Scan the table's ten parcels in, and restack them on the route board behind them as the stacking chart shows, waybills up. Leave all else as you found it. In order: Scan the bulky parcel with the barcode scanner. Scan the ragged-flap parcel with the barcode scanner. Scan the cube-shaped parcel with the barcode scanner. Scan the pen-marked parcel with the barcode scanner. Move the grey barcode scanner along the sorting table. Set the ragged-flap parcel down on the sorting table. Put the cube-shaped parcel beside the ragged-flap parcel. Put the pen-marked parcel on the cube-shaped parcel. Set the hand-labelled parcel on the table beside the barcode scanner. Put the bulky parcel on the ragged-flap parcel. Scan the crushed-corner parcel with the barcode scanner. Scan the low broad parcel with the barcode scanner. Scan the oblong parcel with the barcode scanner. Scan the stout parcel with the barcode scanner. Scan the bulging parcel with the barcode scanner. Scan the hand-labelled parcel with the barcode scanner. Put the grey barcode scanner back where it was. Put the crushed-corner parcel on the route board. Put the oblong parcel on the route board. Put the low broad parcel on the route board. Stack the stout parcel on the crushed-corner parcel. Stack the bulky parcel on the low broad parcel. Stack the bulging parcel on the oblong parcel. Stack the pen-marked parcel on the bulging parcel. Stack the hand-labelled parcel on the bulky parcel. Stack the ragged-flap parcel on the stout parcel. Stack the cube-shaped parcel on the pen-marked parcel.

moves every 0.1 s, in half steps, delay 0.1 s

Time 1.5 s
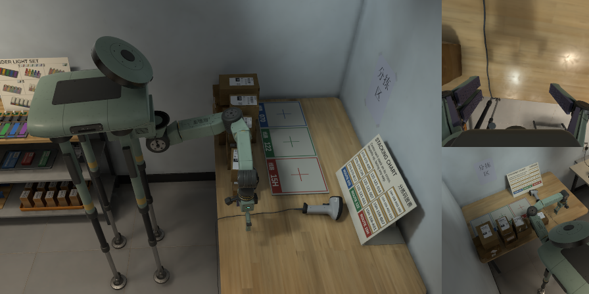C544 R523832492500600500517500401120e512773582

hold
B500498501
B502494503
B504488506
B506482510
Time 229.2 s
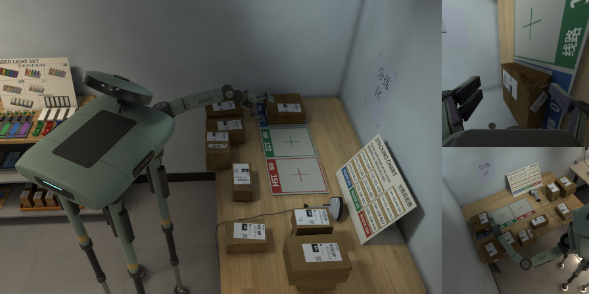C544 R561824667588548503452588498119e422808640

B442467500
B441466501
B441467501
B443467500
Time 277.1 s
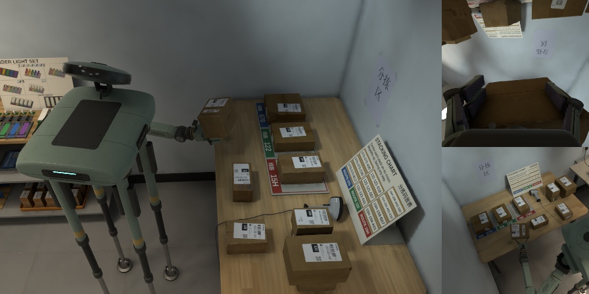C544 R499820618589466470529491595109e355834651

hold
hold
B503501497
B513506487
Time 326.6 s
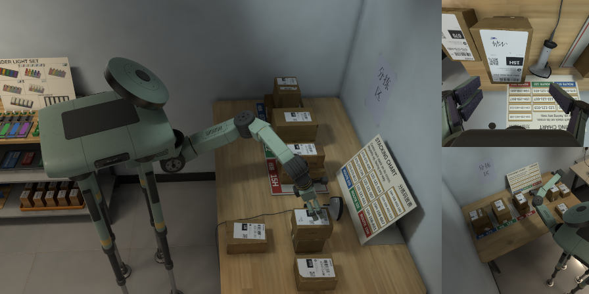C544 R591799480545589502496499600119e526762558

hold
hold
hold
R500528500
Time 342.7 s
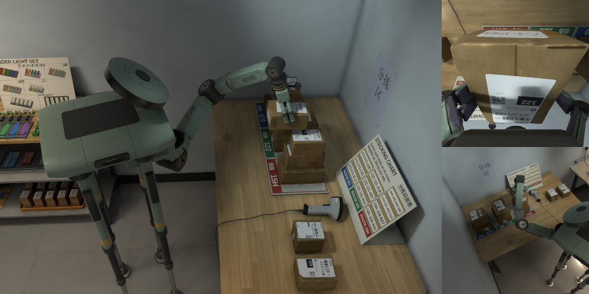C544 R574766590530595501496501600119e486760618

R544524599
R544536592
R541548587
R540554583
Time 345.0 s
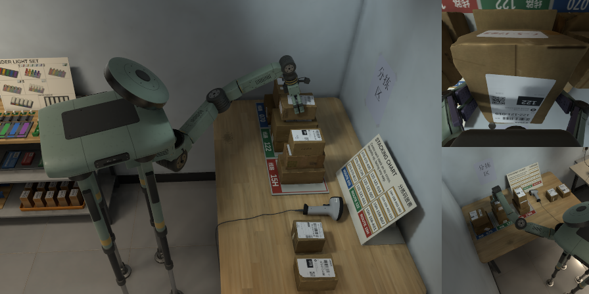C544 R594794637531595501495500600119e494772618

R497516499
R498512501
R498506501
R500500500
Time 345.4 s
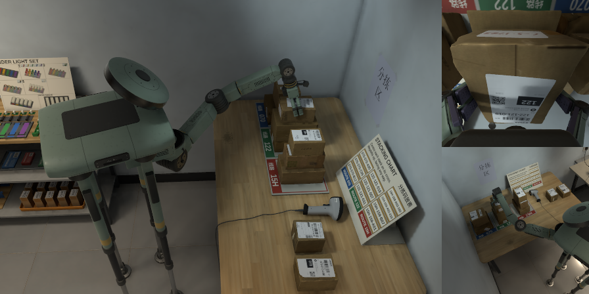C544 R594797637531595501495500600119e493774619

hold
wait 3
R500502500500500500510
hold
hold
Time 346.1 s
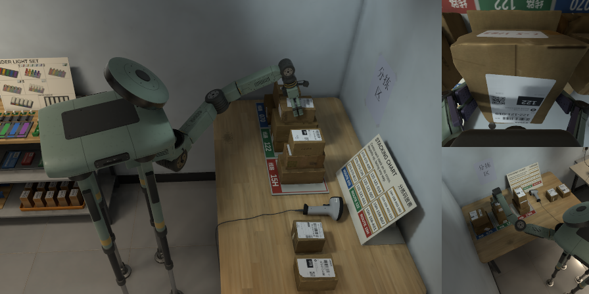C544 R594797637531595501495500600120e493774619

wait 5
R498502501
hold
hold
hold
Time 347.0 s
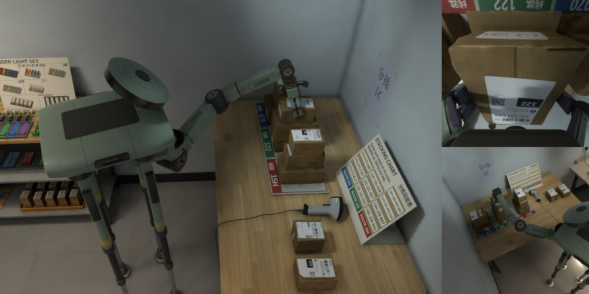C544 R593797637531595501495500600120e493775620

R500488500
R500476500
R500470500
R500472500
R501474502
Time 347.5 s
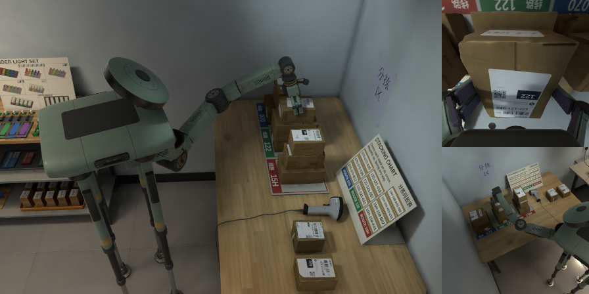C544 R593793637531595501495500600120e494772618

R502470499
R500458489
R499450472
R500464439e498494496
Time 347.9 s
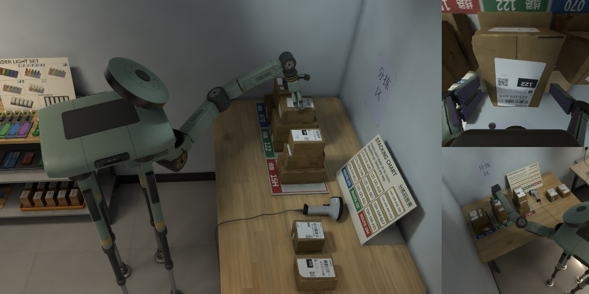C544 R594786636531595501495500600120e496768615

R501486406501500497500e489508511
R500498393e486512513
R497500392499500498500
R498500388
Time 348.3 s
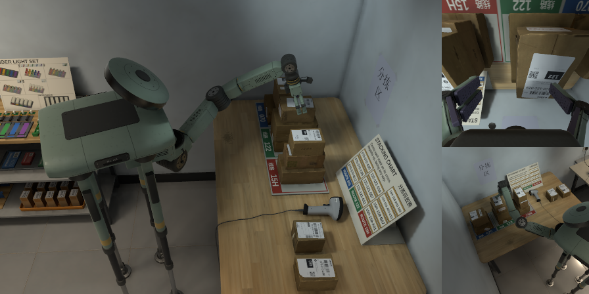C544 R593781619533595502495499600120e494767616

R498502390499500498500
R500500389
R501500391497500499500
R499500392497500499500
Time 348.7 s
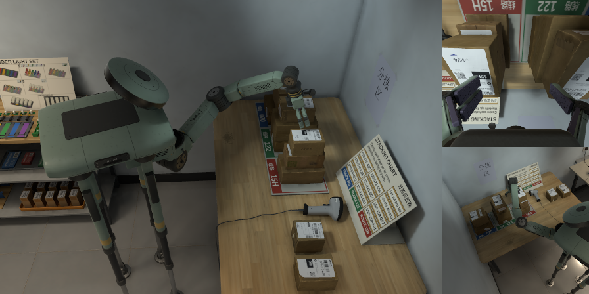C544 R593781595534594503495499600120e496767615

R498500388499502498500
R498500390499502498500e531498471
R500500389499500498500
R501502391499500498500
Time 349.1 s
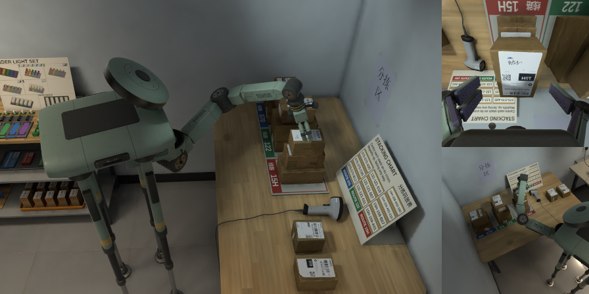C544 R593781571536593502495500600120e501766610

R499500392
R498500390499502498500
R499500392498500496500
R498500390
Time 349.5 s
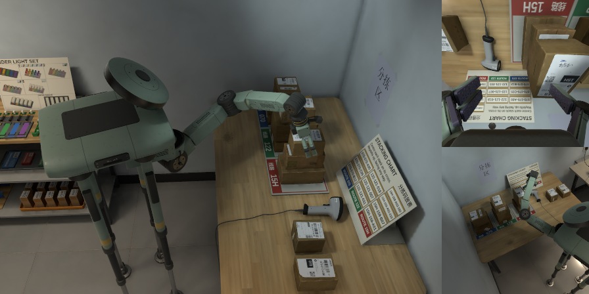C544 R592782544537593502495500600120e511762597

R498498390499500498500
R499500392501502497500e535492435
R499500392e535496430
R500502393498500496500
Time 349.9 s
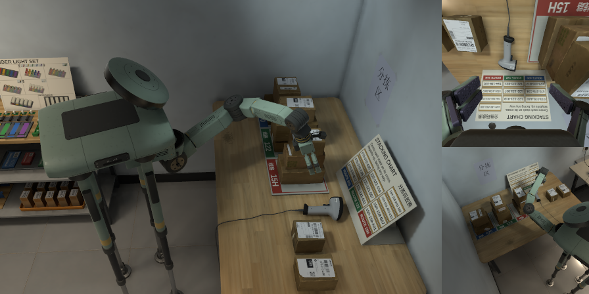C544 R592781523539592502495500600120e517760586

R498508390498500496500
R499520392
R499532396
R500546402500500496500
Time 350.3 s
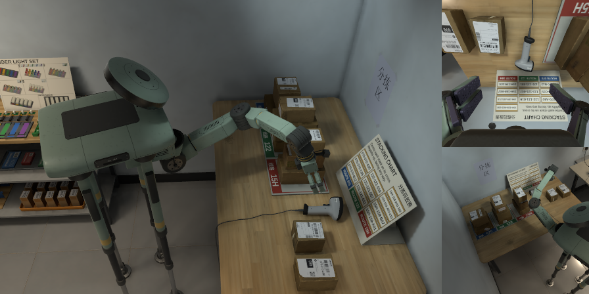C544 R592784499540592502495500600120e523759570

R498556405
R499562407498502496500
R499562411
R499564411498500496500
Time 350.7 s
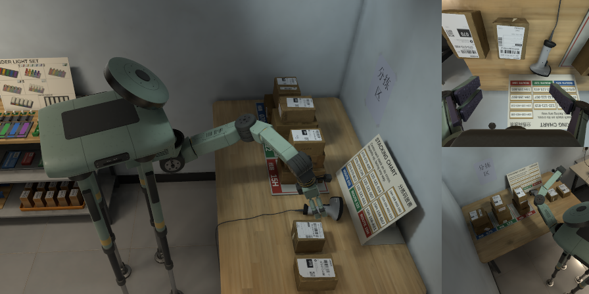C544 R592796476542591502495500600120e528764552

R498564409
R498562409
R500562409500502496500
R499562411
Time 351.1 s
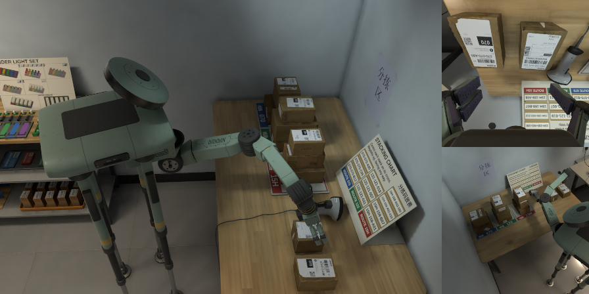C544 R591809459543590502495500600120e529769539

R499560416
R501550432499500498500
R501534452498500496500
R501518476
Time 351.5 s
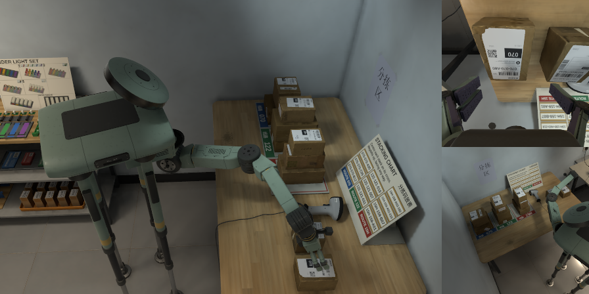C544 R591822440544590503495499600120e527777520

hold
hold
R500500500
R499504498
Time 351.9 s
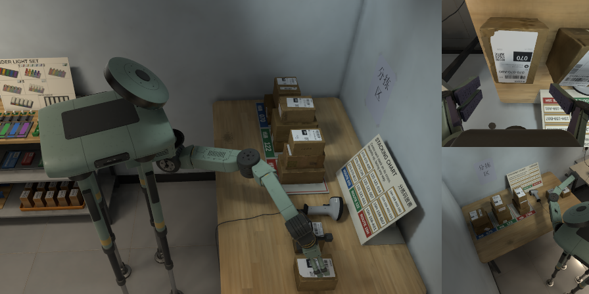C544 R591823438545589502495500600120e527777519

R501526497
R501550497
R499558498
R499552498
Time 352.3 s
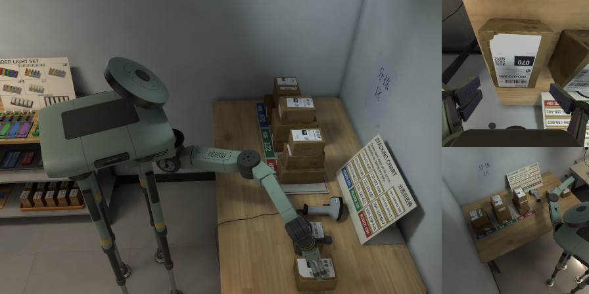C544 R591831437545589502495500600120e528781519

R499544498
R500538500
R501534502
R500532500
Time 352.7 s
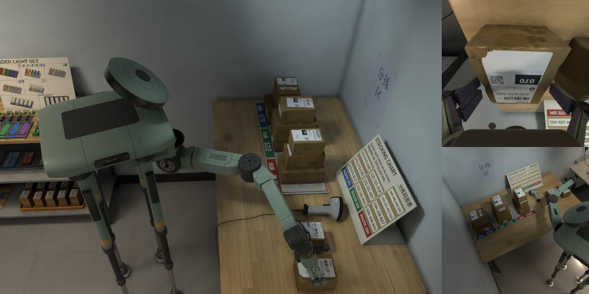C544 R591840437545589502495500600120e529786520

R500520500
hold
hold
R500500500500500500487
